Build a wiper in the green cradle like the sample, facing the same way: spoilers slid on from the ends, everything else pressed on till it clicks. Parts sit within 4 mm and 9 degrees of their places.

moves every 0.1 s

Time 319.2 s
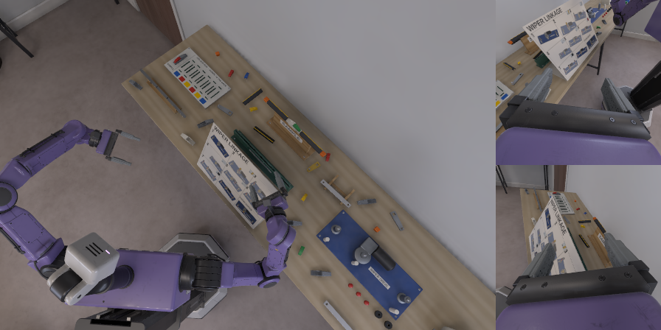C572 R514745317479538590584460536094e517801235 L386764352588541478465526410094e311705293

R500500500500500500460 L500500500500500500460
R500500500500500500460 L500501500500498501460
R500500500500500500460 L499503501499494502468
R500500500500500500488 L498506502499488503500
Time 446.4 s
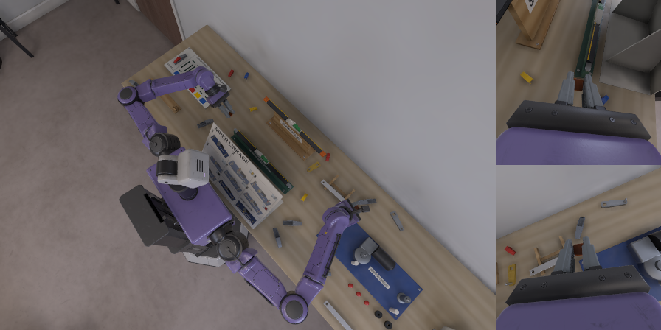C572 R614798302564568535548500413020e538765210 L479803410552568448429500429019e369773418

R472496515500476501500 L506509459499509500500
R471496514500475501500 L504507475
R470497514500475500500
R470497514501475500500
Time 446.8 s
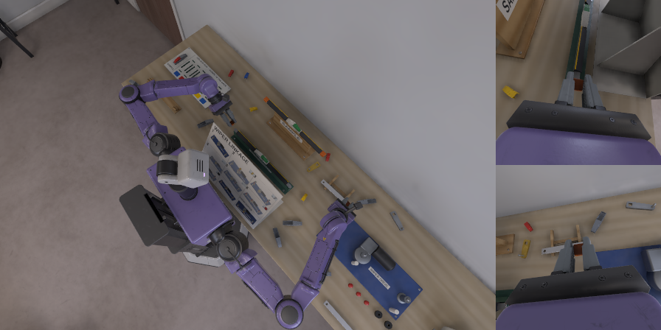C572 R604797307551569552571500430020e534767207 L480805402549568445425499433019e371772420

R470498514501475500500
R470498514500475500500
R469499513500475500500
R469499513500475500500
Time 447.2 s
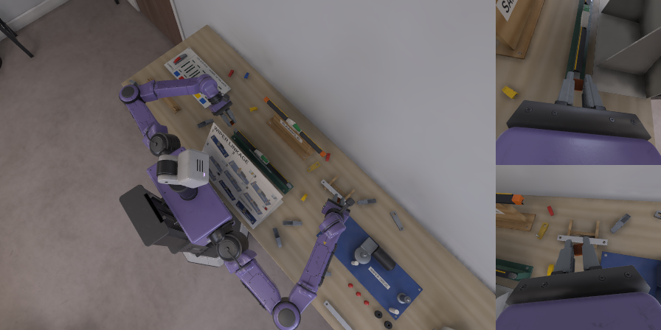C572 R593796311534568564588500453020e532768205 L481805402549568445425499433019e371772420

R469500512500475500500
R469501512500475501500
R468502512500475501500
R468502512500475501500
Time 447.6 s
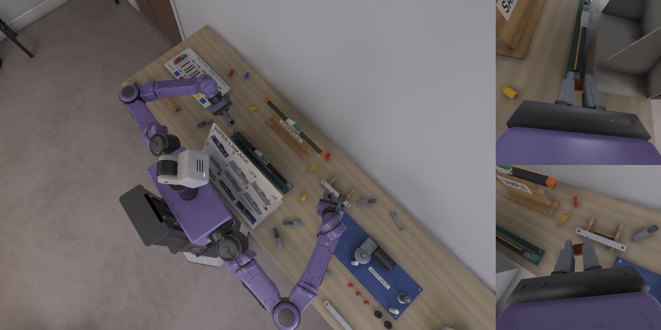C572 R583796315514569571598500480020e532768205 L481805402549568445425499433019e371772420

R468502511500475500500
R468503510500475500500
R469503510500475500500
R468504510500475500500
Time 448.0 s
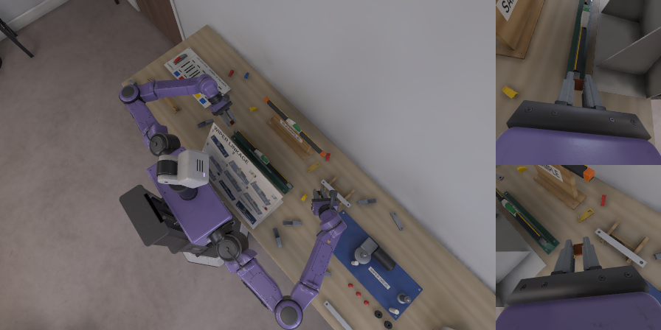C572 R572797319493569572600500509020e533767206 L481805402549568445425499433019e371772420

R469505510500475500500
R469506509500476500500
R469506508500476500500
R469507508500475501500
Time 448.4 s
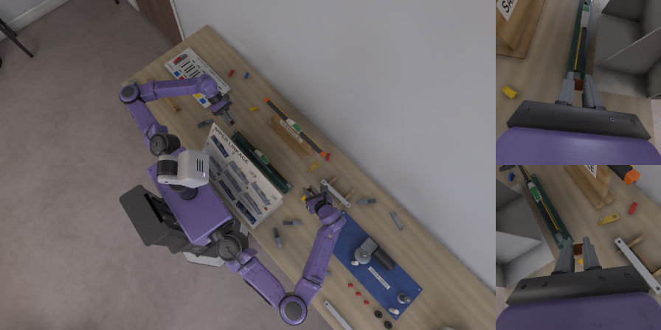C572 R562799321474569568593500536020e537766210 L481805402549568445425499433019e371772420

R470507508500475501500
R472508507500476501500e515498516
R475509506500479500500e513500515
R478511505500483500500
